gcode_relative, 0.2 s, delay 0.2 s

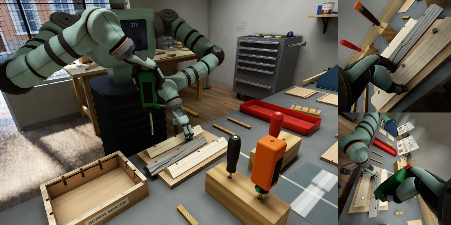R 442 -121 1070, -8 4 -100, 50 87 -1, 36, tips 21 16 104, 17 65 105, 3 64 105. L 415 24 832, 0 3 -100, -100 -2 0, 48, tips 14 -7 105, 18 -67 106, 4 -68 106. Base. Camera 933 -387 1251, -75 51 -43, 58 81 -5

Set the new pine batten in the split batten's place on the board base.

T1 G91 G1 X-4.6 Y19.7 Z-0.5 A0.0 B0.1 C7.6 S20.4
T2 G91 G1 X-0.4 Y-0.2 Z18.5 A0.0 B0.0 C0.0 S59.6
T2 M100 (thumb) -0.1 -1.1 0.1
T2 M100 (middle) -1.0 -0.2 0.0
